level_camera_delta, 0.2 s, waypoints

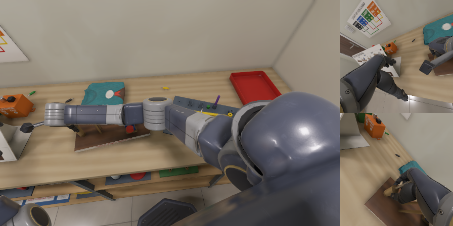R -418 576 353, -6 100 -3, -50 0 87, 11, tips 13 28 125, 17 64 126, 7 44 70, -10 41 63, -21 40 56. L -525 415 214, 0 100 0, 57 0 -82, 96, tips 15 12 123, 21 -106 124, 4 -106 125, -13 -107 122, -28 -104 102. Base. Camera 674, 0 80 60, 100 0 0

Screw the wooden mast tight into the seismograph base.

R500500499500500500489t504500500i498502500m500500499r500500500l500500500 L500500500 B500500500
